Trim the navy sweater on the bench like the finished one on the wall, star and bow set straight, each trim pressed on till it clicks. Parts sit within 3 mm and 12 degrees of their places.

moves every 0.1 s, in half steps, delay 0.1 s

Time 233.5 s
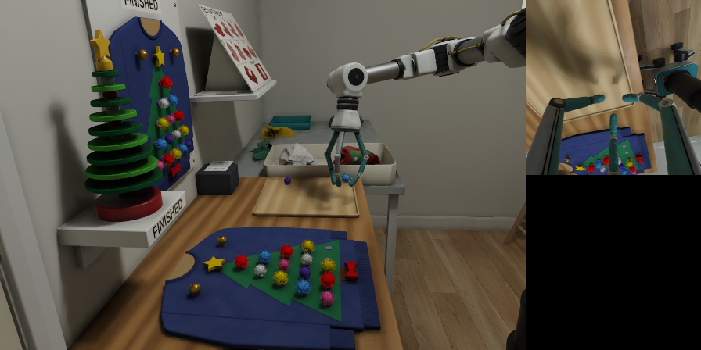C519 R553595504488597477555487418039t500474699i523513699m478513699e645515554

R542498641500490500500
R542500641502490500500
R540502639502490500500
R537510626502490500500
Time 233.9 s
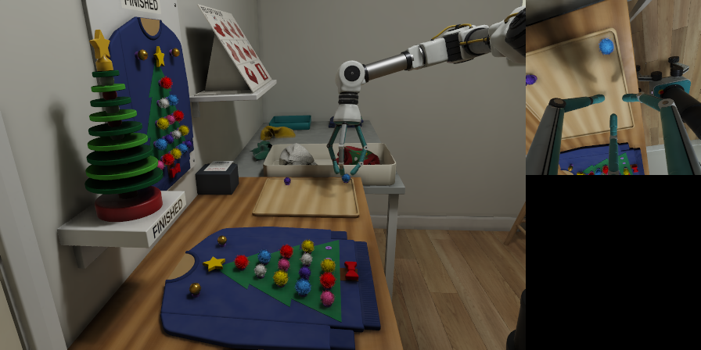C519 R560595531490597476561486422039t500474699i523513699m478513699e655506554

R532522608502492500500
R523534578500494500500
R515540545
R509534521502498500500
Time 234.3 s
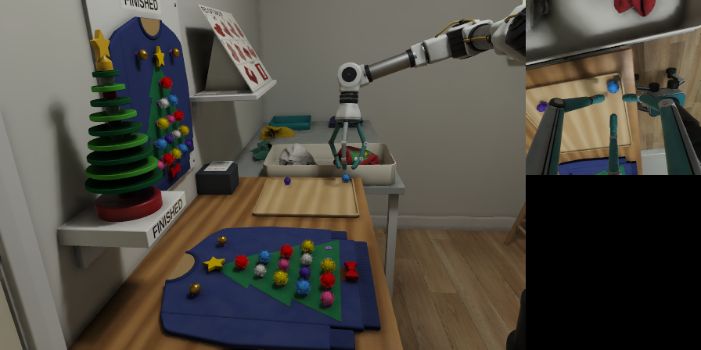C519 R566599550491597475565487425039t500474699i523513699m478513699e657504554

R504522504
hold
hold
hold
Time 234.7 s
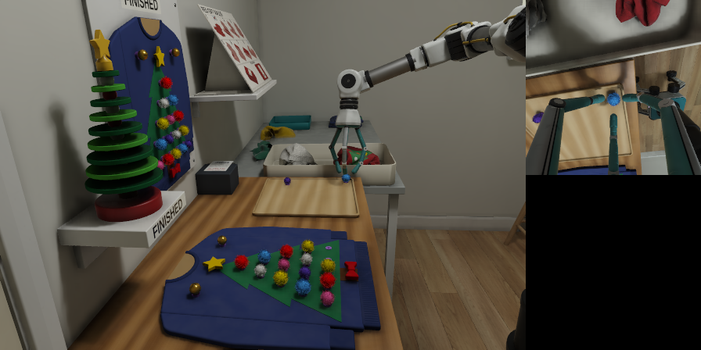C519 R566604553492597476565487425039t500474699i523513699m478513699e656505554

hold
R502508496
R502520496t500505499i494497499m505496499
R502522496t500502500i499499500m501499500
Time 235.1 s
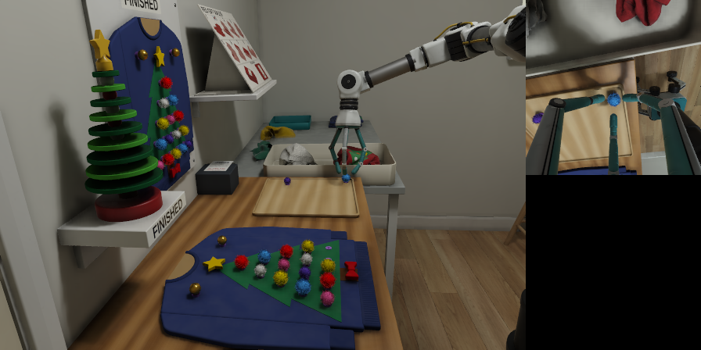C519 R566604552492597476565487425039t500474699i523513699m478513699e656505554

R502516496t500506501i495497501m505497501
Rt500503501i493496501m507496501
Rt500505500i496498500m504498500
Rt500505500i496497500m504498500
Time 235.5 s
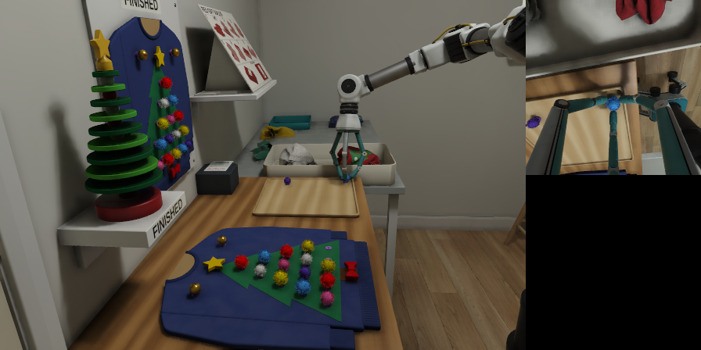C519 R566607552492597476565487425025t500480700i516509700m484509700e656506554

Rt500505498i495497498m505497498
Rt500508497i489494496m511493496
Rt500509497i488493495m512493495
R500486496
